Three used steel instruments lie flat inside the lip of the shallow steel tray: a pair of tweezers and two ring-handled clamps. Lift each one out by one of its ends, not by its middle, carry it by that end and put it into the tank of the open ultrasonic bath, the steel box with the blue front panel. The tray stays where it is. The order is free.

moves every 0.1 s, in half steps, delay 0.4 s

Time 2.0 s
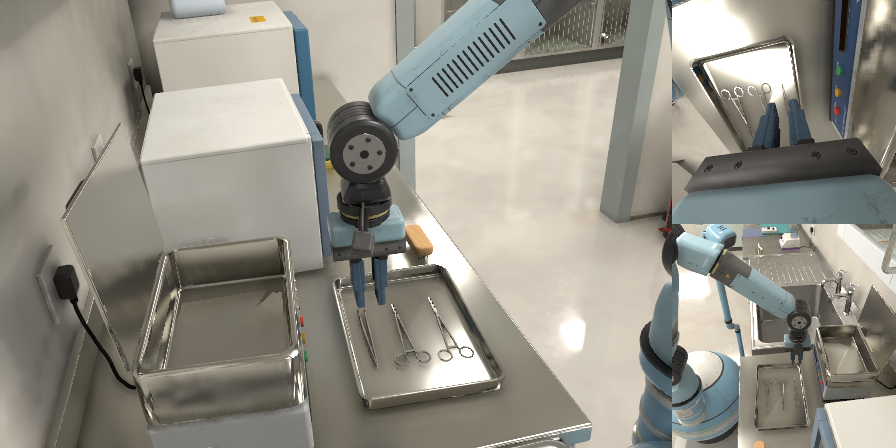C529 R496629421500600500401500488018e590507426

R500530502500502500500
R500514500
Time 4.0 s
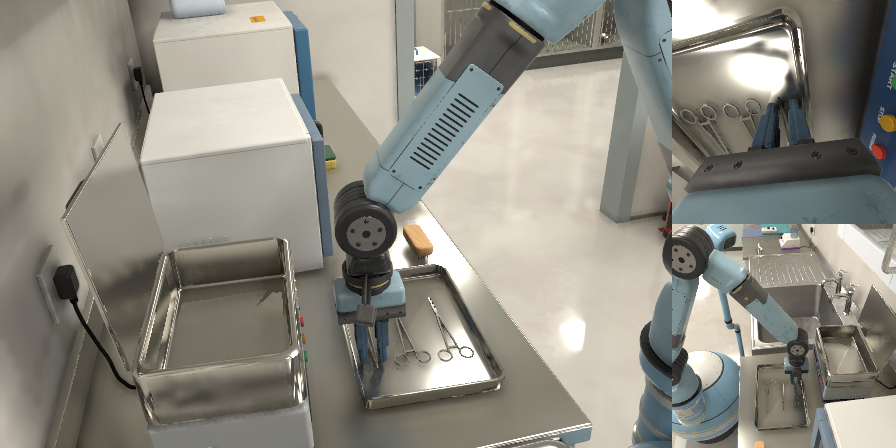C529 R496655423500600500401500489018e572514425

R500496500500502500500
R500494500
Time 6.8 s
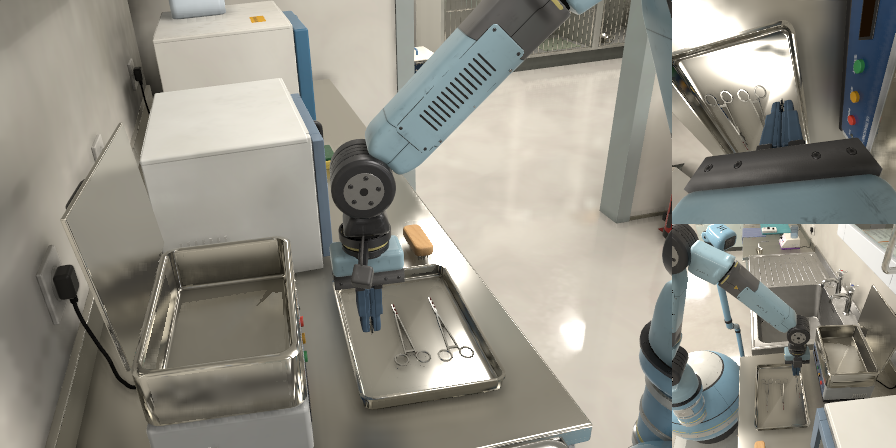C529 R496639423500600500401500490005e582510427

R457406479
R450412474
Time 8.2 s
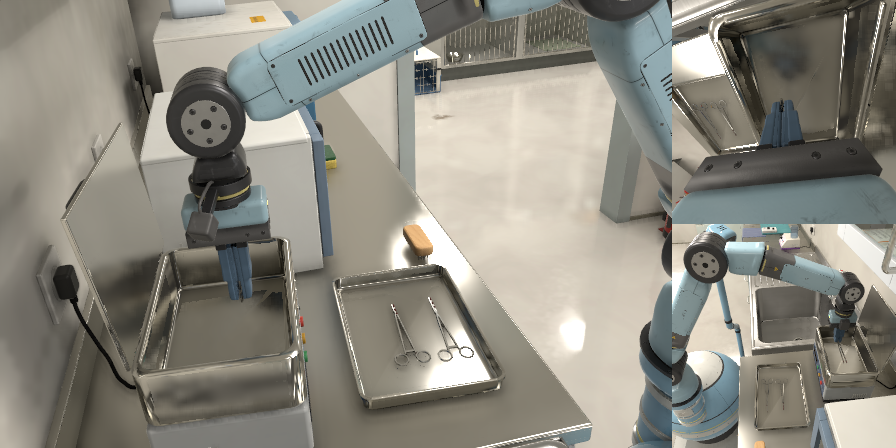C529 R455611403501600500401501488005e562520419

R498528498
R498516500
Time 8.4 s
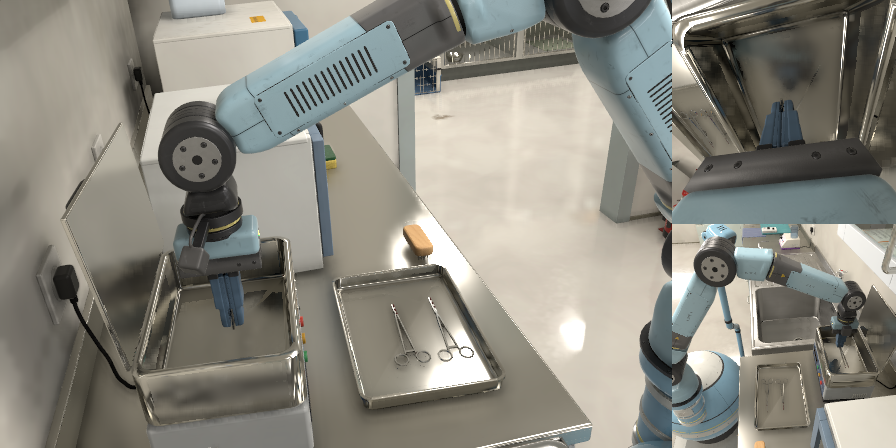C529 R453617402501600500401501488005e557524418

R500506500
hold
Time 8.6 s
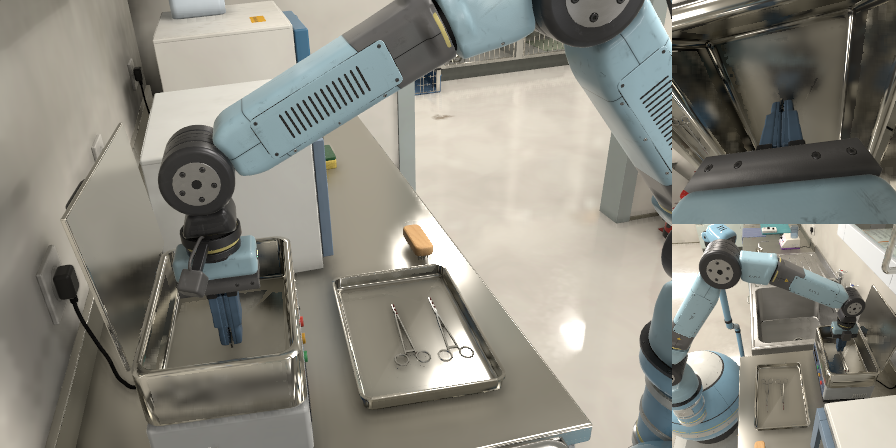C529 R451625401500600500401500488005e554526417

hold
R500498500500498500516
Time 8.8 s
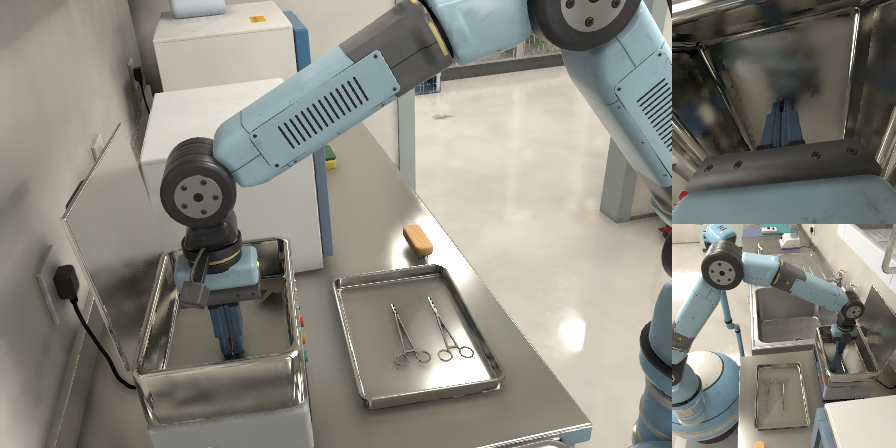C529 R451628401500600500401500488005e553527417

hold
hold
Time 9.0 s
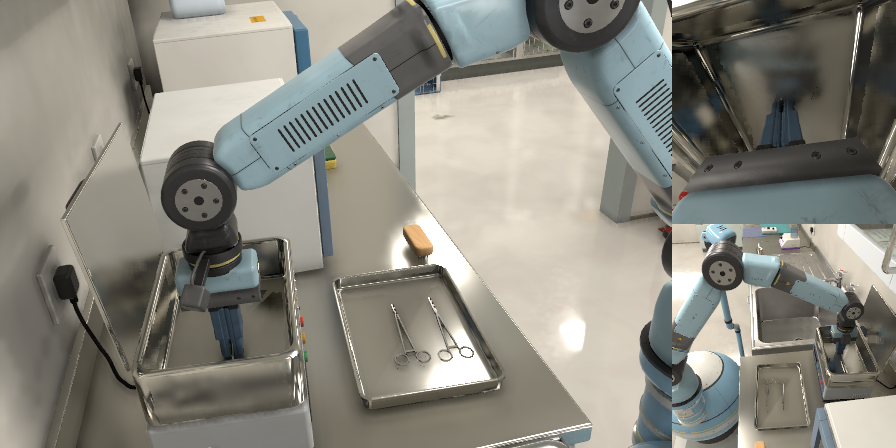C529 R451628401500600500401500488005e552527417

hold
hold
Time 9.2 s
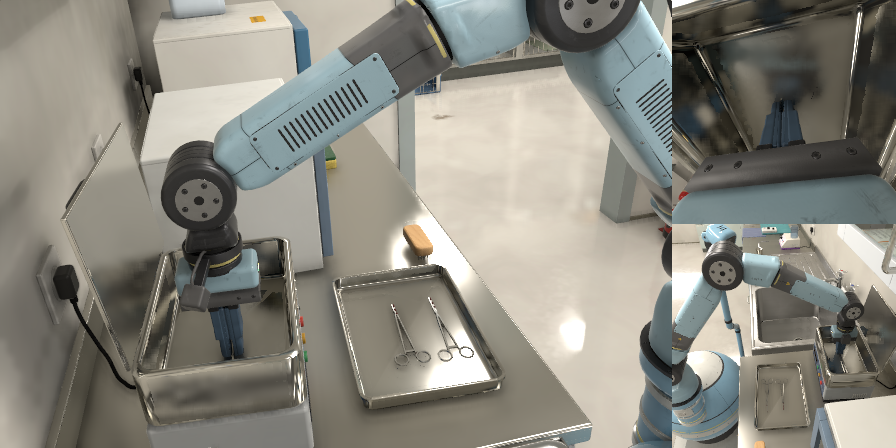C529 R451628401500600500401500488005e552527417

hold
hold
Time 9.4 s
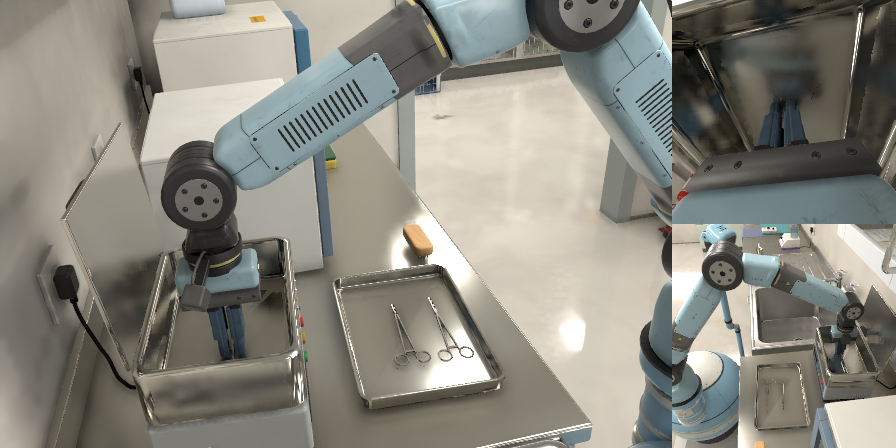C529 R451628401500600500401500487009e552527417

hold
R502484500
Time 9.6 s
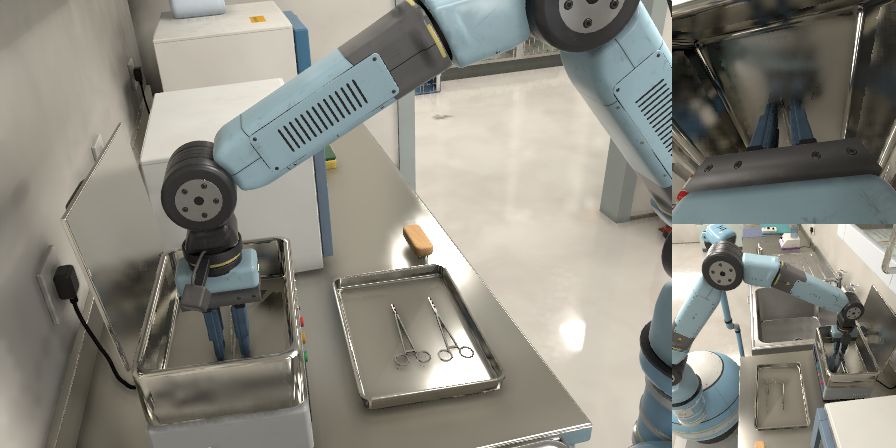C529 R451628401500600500401500487021e552527417

R506466504
R511438511
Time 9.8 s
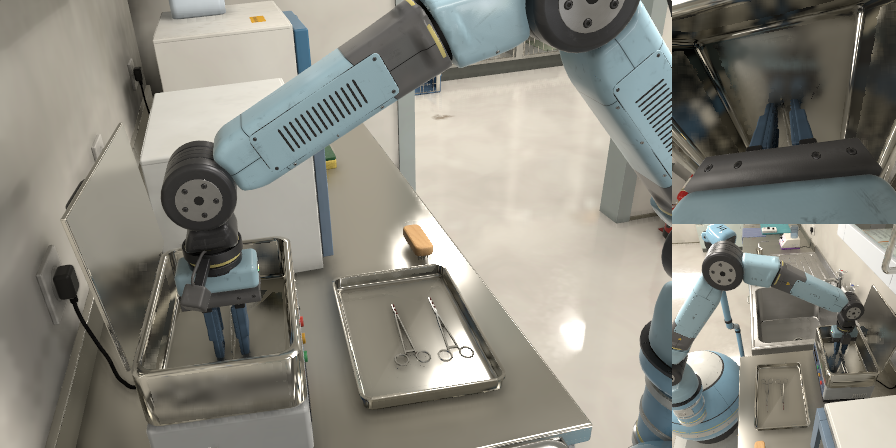C529 R451628401500600500401500487021e552527417

R517416517
R526400524
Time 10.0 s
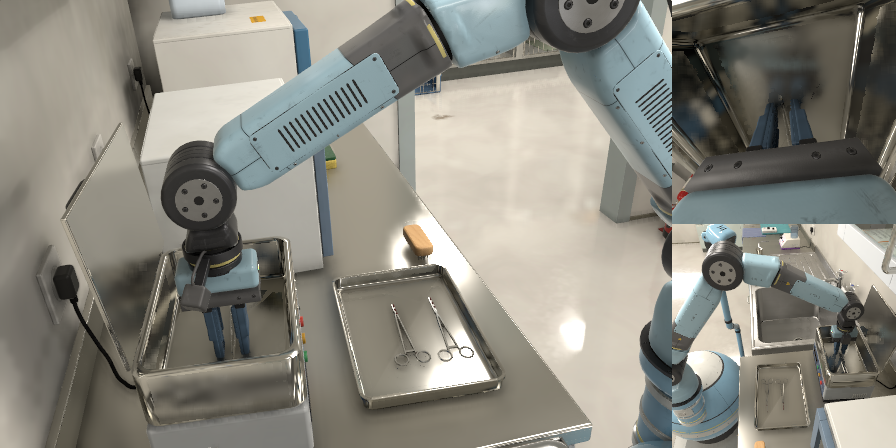C529 R451628401500600500401500487021e552527417

R536402533
R551416548
